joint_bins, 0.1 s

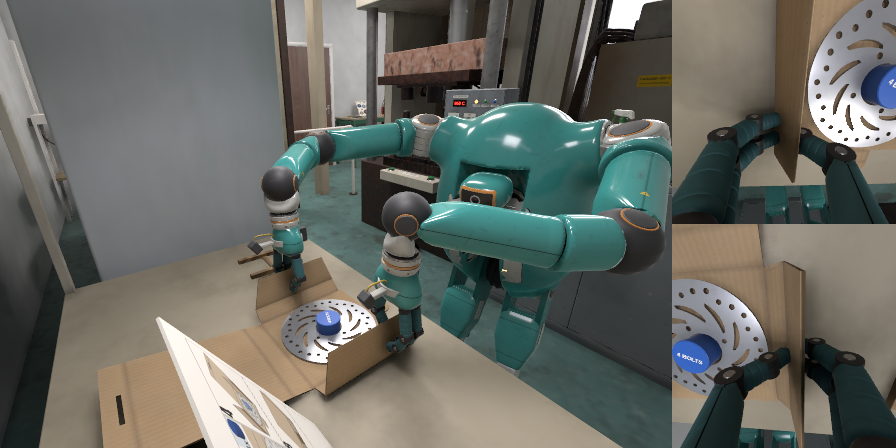R joints 87 54 -71 76 -88 82 -43, 571 -221 44, 2 8 -100, -13 -99 -8, 0, tips 0 0 140, 12 14 145, -12 13 146. L joints 83 28 -54 71 -107 95 -42, 545 31 40, 0 -9 -100, -14 -99 9, 0, tips 0 5 143, 12 -11 145, -12 -11 145. Torso joints 467. Base. Camera 932 314 447, -63 -68 -37, -72 69 -3

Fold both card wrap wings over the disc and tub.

126 133 130 130 131 127 124 0 128 122 131 128 134 130 128 136 131 127 131 129 131 129 129 128 0 128 137 132 128 121 130 128 121 130 128 128 128 128
